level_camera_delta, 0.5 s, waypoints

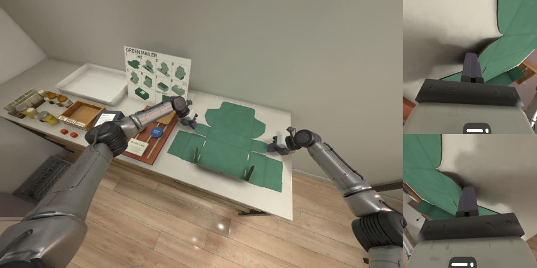R 353 630 307, -49 85 18, 80 53 -29, 0. L -39 629 449, 49 85 -17, 80 -52 -29, 0. Base. Head 18 58. Camera 1471, 0 85 53, 100 0 0

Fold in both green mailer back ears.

R466480512499500496500 L533480488501500504501 B500500500
